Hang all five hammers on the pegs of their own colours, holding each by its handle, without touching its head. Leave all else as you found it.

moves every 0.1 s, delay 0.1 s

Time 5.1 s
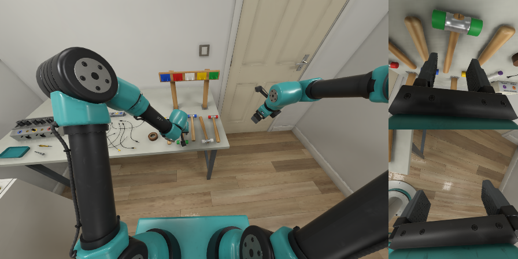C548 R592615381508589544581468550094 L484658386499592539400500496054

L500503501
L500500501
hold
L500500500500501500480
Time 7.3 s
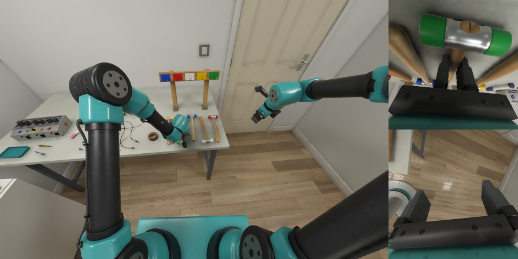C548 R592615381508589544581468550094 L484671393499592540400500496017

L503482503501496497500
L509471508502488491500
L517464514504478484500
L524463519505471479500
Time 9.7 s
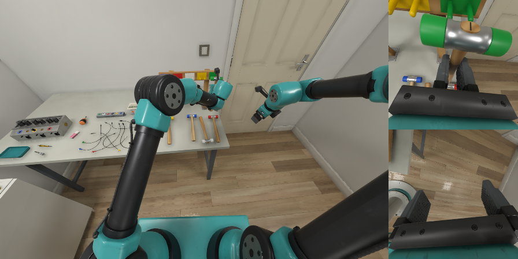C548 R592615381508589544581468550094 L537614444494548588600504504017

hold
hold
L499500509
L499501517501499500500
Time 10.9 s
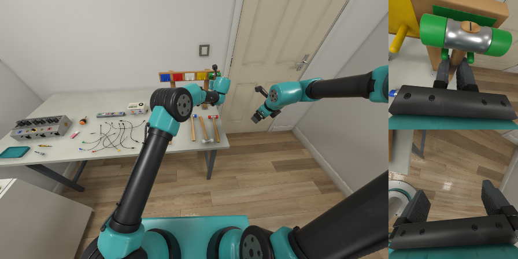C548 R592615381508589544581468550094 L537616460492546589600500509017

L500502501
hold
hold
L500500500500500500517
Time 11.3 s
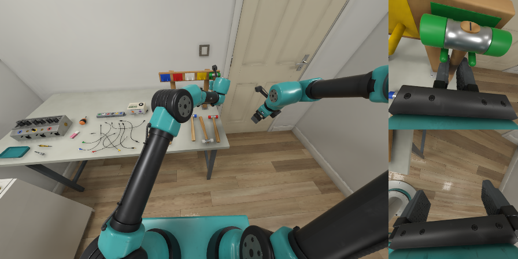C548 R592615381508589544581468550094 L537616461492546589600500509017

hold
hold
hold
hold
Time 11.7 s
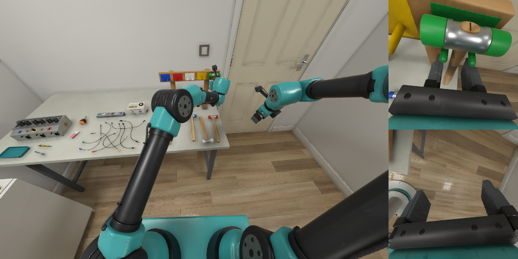C548 R592615381508589544581468550094 L537616461492546589600500509034

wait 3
L500502491499502502510
L500504481497505506520
L499507473494512514500
L498514469491520522500
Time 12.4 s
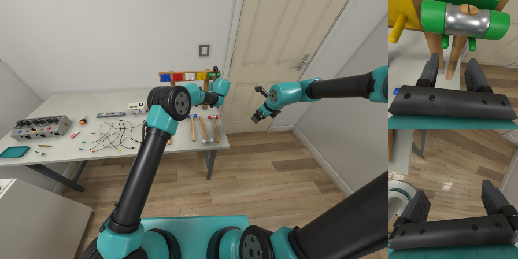C548 R592615381508589544581468550094 L537618455494548588600507503053

L497516468490525527500
L496519469490527529500
L495519469491528529500
L494520468491529529500
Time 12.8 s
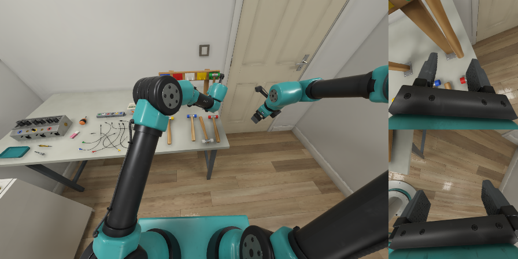C548 R592615381508589544581469550094 L536625441504559581583543465054

L495520468491529529500
L495520469492530528500
L494519469493530527500
L493521468494531527500
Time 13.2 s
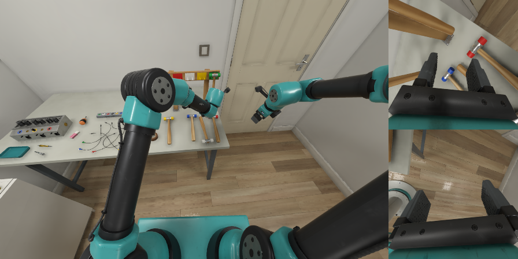C548 R592615381508589544581468550094 L533633428509571570535563431054

L494520468494531527500
L492520468494532527500
L492520468495532526500
L492520468495532526500
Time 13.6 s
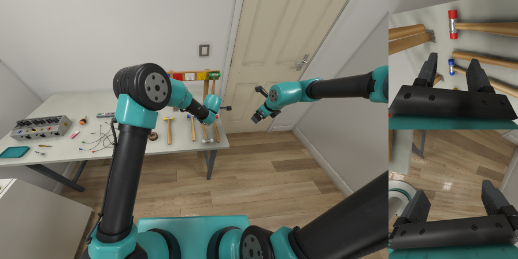C548 R592615381508589544581468550094 L530643412509581558467557425054

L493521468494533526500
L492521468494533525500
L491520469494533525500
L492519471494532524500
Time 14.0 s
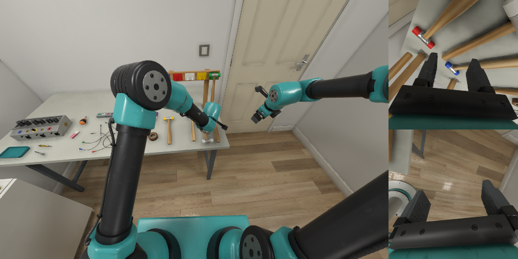C548 R592615381508589544581468550094 L527651400504587549422533447054

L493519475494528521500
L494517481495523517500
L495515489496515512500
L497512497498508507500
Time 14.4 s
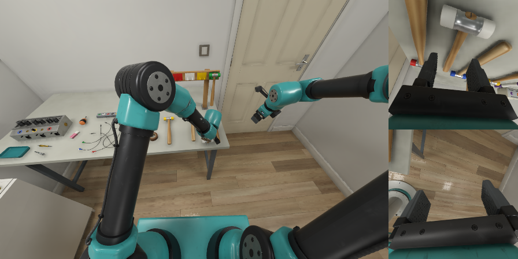C548 R592615381508589544581468550094 L524660390495591542402503482054

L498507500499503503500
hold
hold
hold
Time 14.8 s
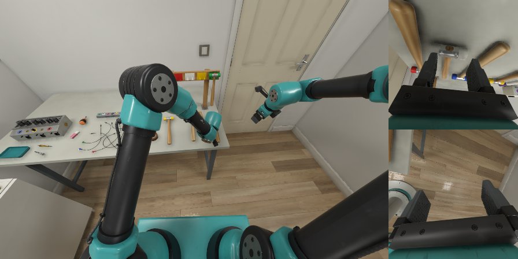C548 R592615381508589544581468550094 L523661390494591541401500485054

L500499510500500500480
L500499521
L500501533
L500504539
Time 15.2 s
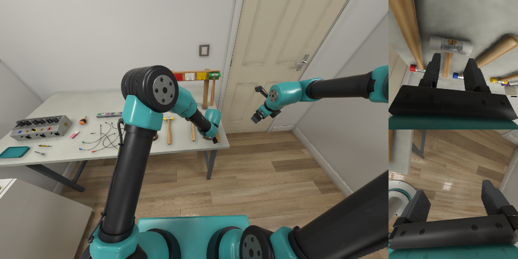C548 R592615381508589544581468550094 L523661396494591541401500485039

L499513533500499500500
L498521522
L498519513
L498513509
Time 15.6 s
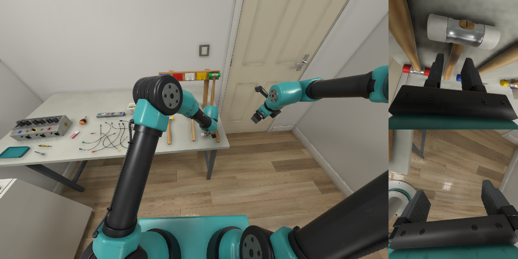C548 R592615381508589544581468550094 L522668409493591541401500484034

L499506505
hold
hold
hold
L500500499500500500466
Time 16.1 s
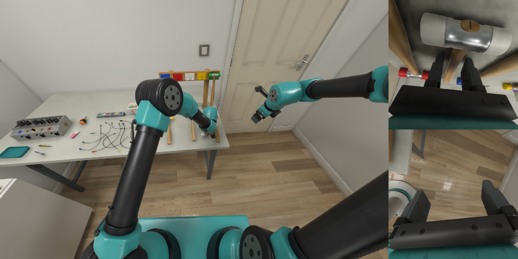C548 R592615381508589544581468550094 L522670410493591541401500484034

hold
hold
hold
hold
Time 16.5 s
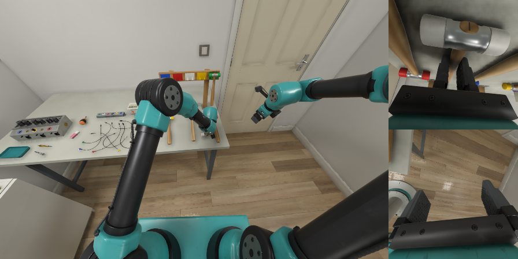C548 R592615381508589544581468550094 L522670410493591541401500484017

hold
L500495500500499499500
L500486499501497498500
L500475497502490494500
L499468494504479488500
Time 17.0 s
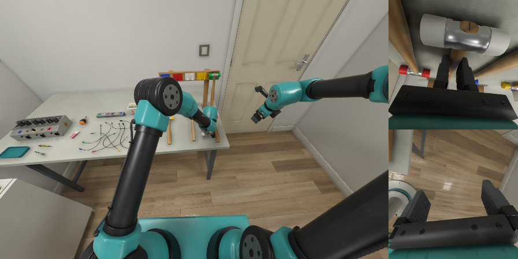C548 R592615381508589544581468550094 L522667410494591541402501482017

L497466496506472483500
L494469503507469479500
L492471511508467477500
L490472517508468476500
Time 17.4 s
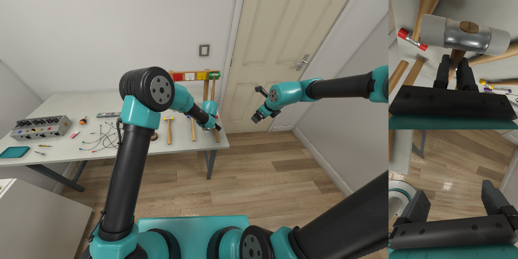C548 R592615381508589544581468550094 L520652410499587549424531443017

L489473520508469475500
L488475521508469474500
L489476520507469474500
L489476519506468473500
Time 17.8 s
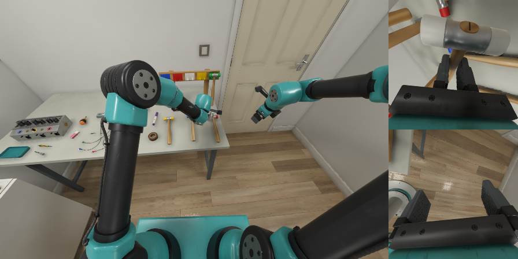C548 R592615381508589544581468550094 L515641418505580560474559423017

L488476519507469473500
L488476520507469473500
L487477520507470473500
L487476520508470472500
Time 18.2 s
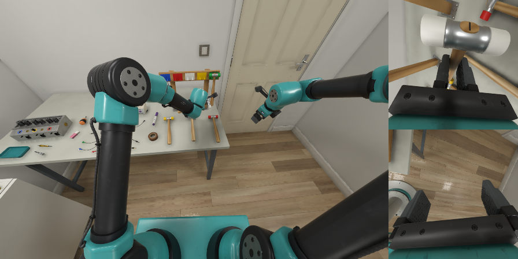C548 R592615381508589544581468550094 L510631427505572570535564432017

L487477520509471471500
L487477520509472471500
L487479519510472471500
L487481519510473470500
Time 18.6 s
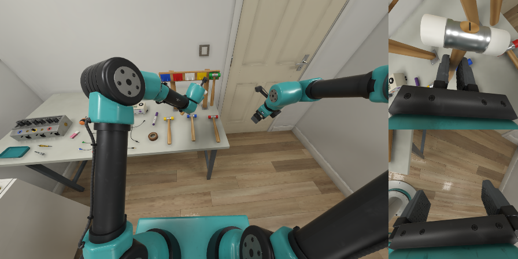C548 R592615381508589544581468550094 L505622434502562578578548460017

L487486518509475471500
L488489517508479475500
L492493515507484481500
L495495513505490488500
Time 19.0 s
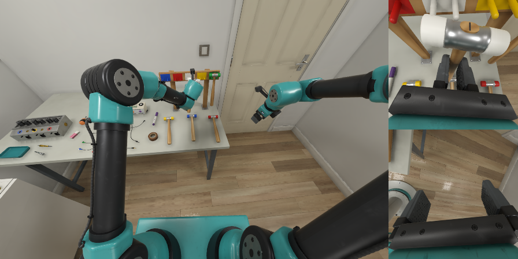C548 R592615381508589544581468550094 L500616442495552585599512498017

L498498508502495494500
L498498504501498497500
hold
hold
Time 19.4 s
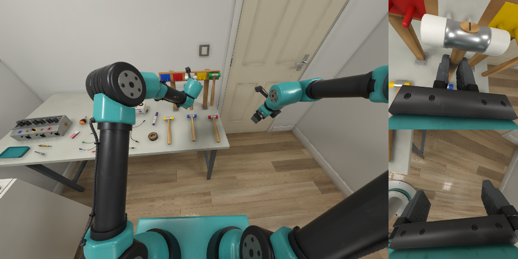C548 R592615381508589544581468550094 L498614446493549587600499509017

hold
L499500507
L498501515
L498501518
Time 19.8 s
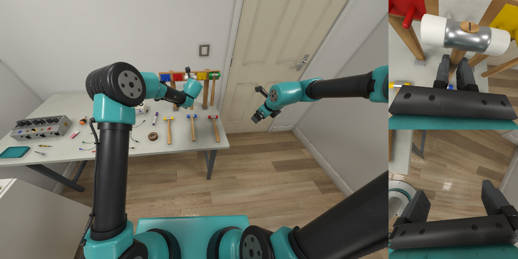C548 R592615381508589544581468550094 L498614448493549587600500509017

L499500516
L499501513
L499504510
L500504507
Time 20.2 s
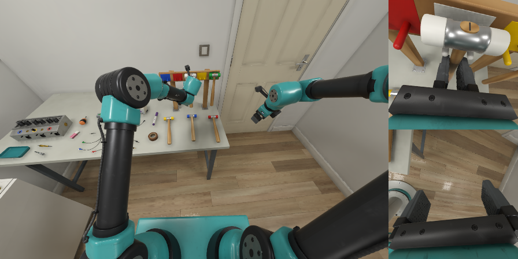C548 R592615381508589544581468550094 L497615454493549587600500509017

L500504504
hold
hold
hold
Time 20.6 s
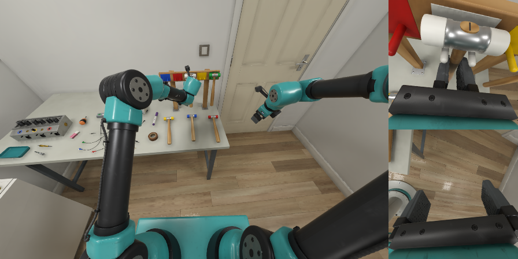C548 R592615381508589544581468550094 L497616456493548587600500509017

L500502500500500500517
hold
hold
hold
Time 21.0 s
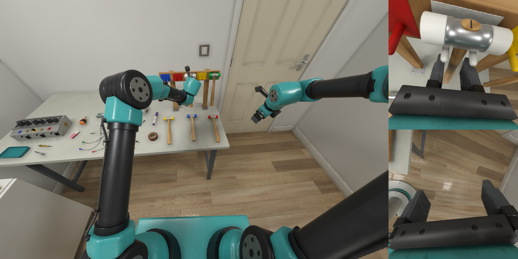C548 R592615381508589544581468550094 L497617456493548587600500509034

hold
hold
R494504505500502501496 L500499490499500500510
R487510511500503502487 L498499478499500500527
R477518520500505504500 L486498464497499501500
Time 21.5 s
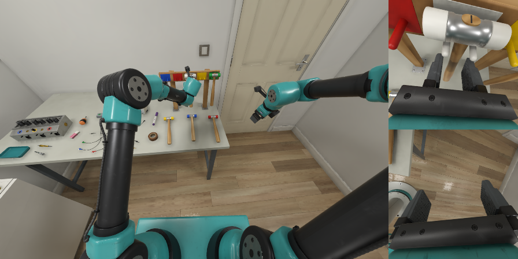C548 R589617383507590544582470548083 L497616452493549587600500509045

R469525527500508507487 L472497456495498501524
R463529532500510508500 L457497457495496500500
R459532534500510508487 L446498461495494500514
R458533535500511507500 L439497465495492500500
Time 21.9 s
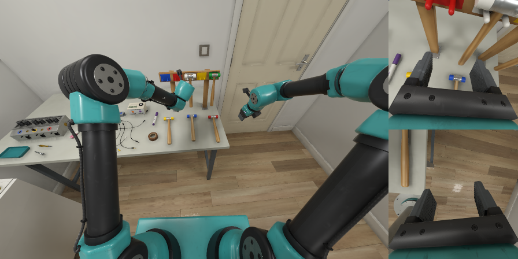C548 R576627394504590543590478538066 L483615435489554584599501513073

R459532535501511507492 L439497466495492500509
R458532535501511508500 L438497466495492500500
R459532534502511508500 L439497466496492500509
R460533533502511507500 L438497466496492500500
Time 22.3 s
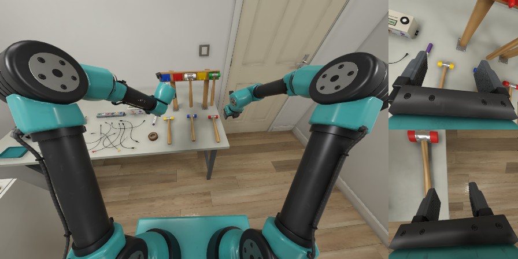C548 R556644412500590543598491520053 L454614419478559577597502525094

R463531531502511506500 L439497466496491500500
R469527526502509505500 L439497466497491500500
R476523520502507504500 L439497465497491500500
R485518513501505503500 L438497465497491501500
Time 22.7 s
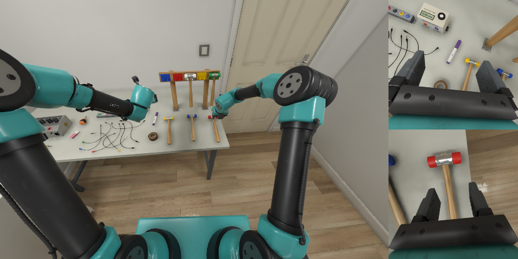C548 R543655422499589545600498507053 L431613406470562572593503536094

R493514506501502502500 L439497465497491501500
R498507502 L440496465497491500500
L443497466498491500500
L451497471498492501500
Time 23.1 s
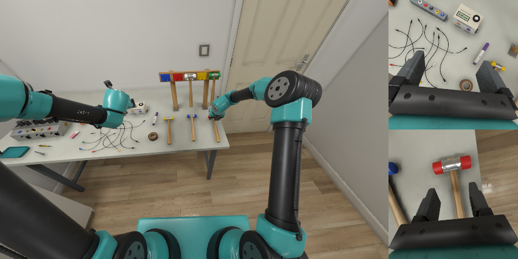C548 R540659425498589546600500504053 L405611390461565565588505547094

R500500500 L459498476498493501500
L472498483499495500500
L482499489500497500500
L492499495
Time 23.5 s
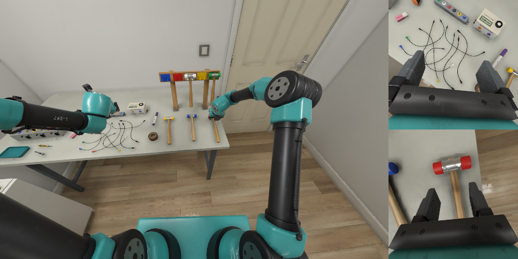C548 R540659425498589546600500504053 L388610380455566561583506555094

hold
hold
hold
R501506499499500500481
R502513498497500500500
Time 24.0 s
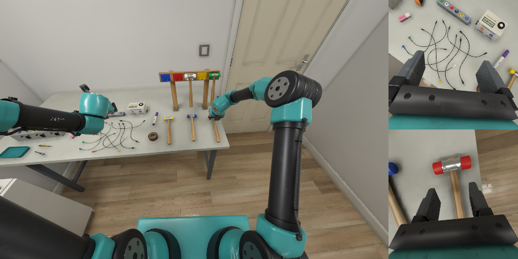C548 R540659425498589546600500504053 L388610380455566560583506555094

R502519499497499500500
R501520500498499500500
R500517499
R500511499
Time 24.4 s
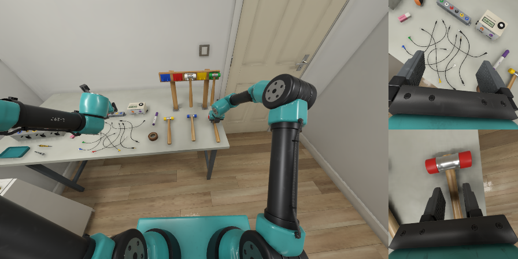C548 R541667424498590543600500505034 L388610380455566560583506555094

R500506500
R500502500
hold
hold
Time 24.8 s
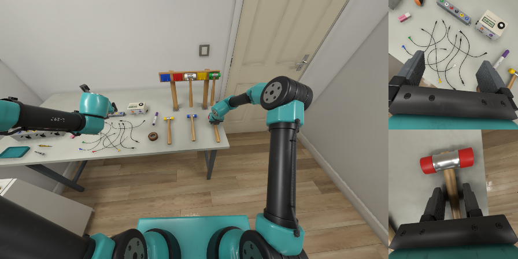C548 R541670424498590543600500505034 L388610380455566560583506555094

R500500500500500500466
hold
hold
hold
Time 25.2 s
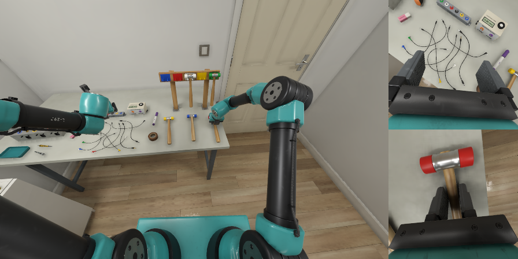C548 R541670424498590543600500505019 L388610380455566560583506555094

hold
hold
R500498500
R499490501500499499500
R496480502502499498500
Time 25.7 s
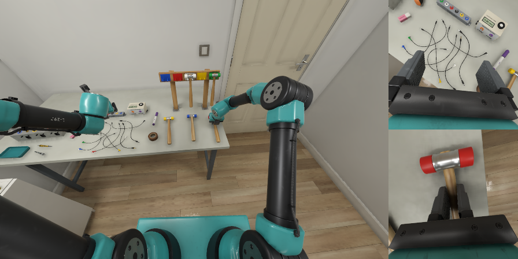C548 R540668424498591542600500506017 L388610380455566560583506555094

R487467502508498496500 L499500500
R478457503514497493500
R471450506518496490500
R466450507521496490500
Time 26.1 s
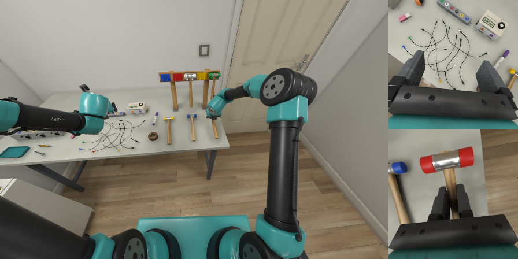C548 R532651426504581558599489509017 L388610380455566560583506555094

R461453509523498492500
R459458510524499495500
R457461511526500499500
R456463512528500502500
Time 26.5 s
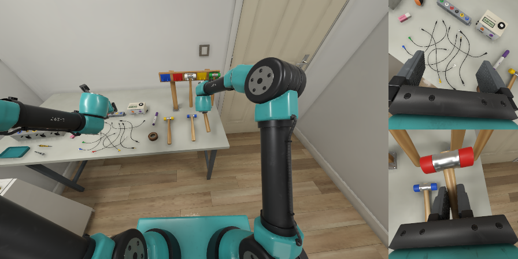C548 R517635429508560580598479506017 L388610380455566560583506555094

R454465513529499503500
R451466513532497505500
R452467512535496508500
R453472511535494510500
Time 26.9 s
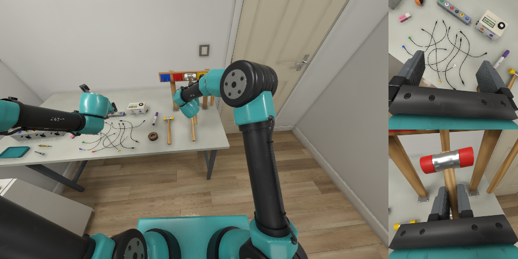C548 R495618435502513599599486500017 L388610380455566560583506555094

R458478510533492510500
R465485509529492509500
R475491508522494507500
R484496508515496505500
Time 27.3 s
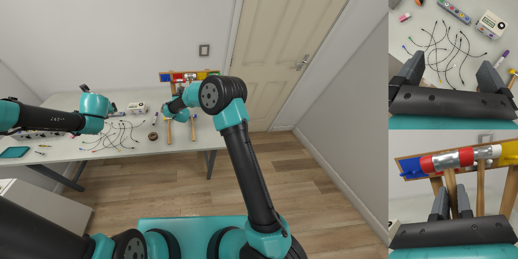C548 R481611439494475597600497506017 L388610380455566560583506555094

R492499508508497503500
R497500505503499501500
hold
hold
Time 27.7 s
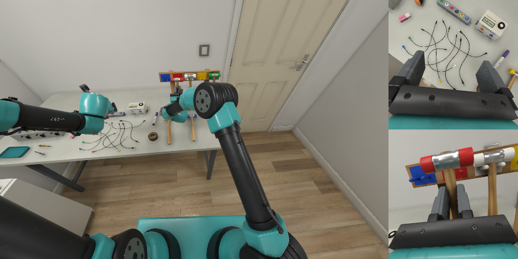C548 R478610441492465593600500508017 L388610380455566560583506555094

hold
R501499508
R501498516
R501499519
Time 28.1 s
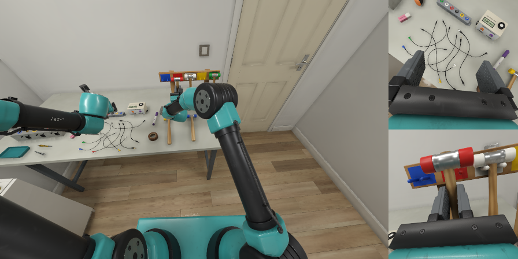C548 R478610445492465593600500508017 L388610380455566560583506555094

R499500518
R499500516
R499500514
R499502511
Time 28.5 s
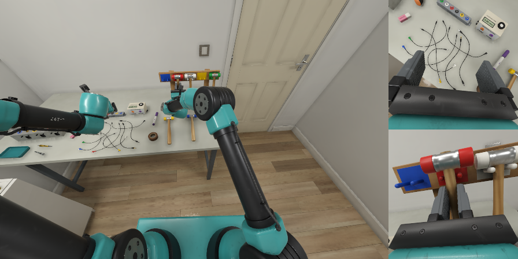C548 R478610451492465593600500508017 L388610380455566560583506555094

R499504509
R500504506
R500505503
hold
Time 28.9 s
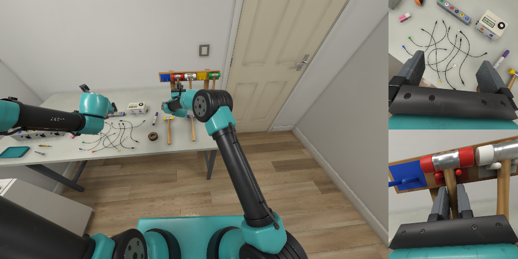C548 R478612455492465593600500508017 L388610380455566560583506555094

hold
R500501500500500500517
hold
hold
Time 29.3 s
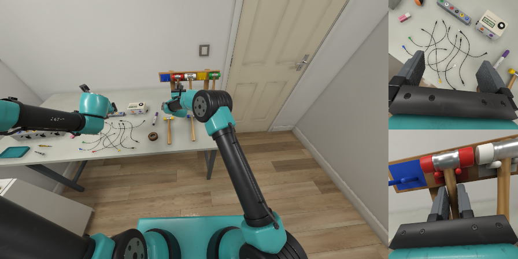C548 R478612455492464593600500508027 L388610380455566560583506555094

hold
hold
hold
R500501492498501500510
R502504483495501500520
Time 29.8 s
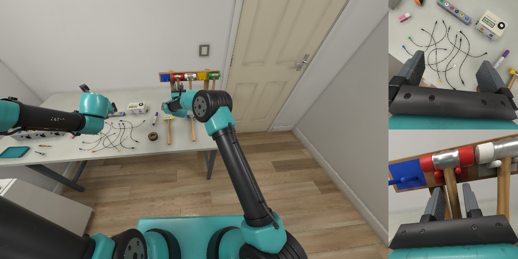C548 R478612455492465593600500508034 L388610380455566560583506555094

R505513478485503498500
R509523479475507495500
R513529480468508494500
R518534482465508495500
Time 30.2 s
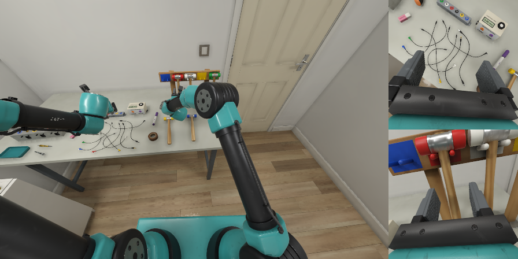C548 R480620445498491600600497502054 L388610380455566560583506555094

R519534484466506496500
R517534486468504498500
R517532486470502499500
R517532486471501500500
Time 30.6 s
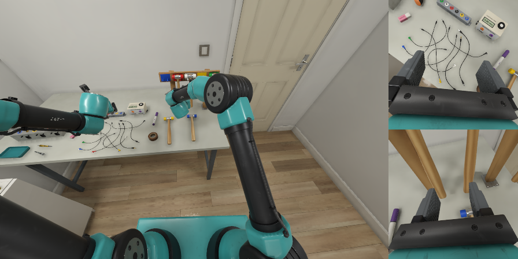C548 R489636437507544590600491497054 L388610380455566560583506555094

R517531486472500502500
R517533485473499503500
R517533485474498504500
R516531486476497505500
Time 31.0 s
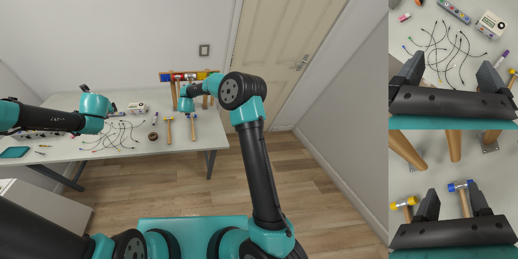C548 R495648431505572569600493500054 L388610380455566560583506555094

R514528488479497505500
R510523492485498503500
R505518496492499502500
R502511498
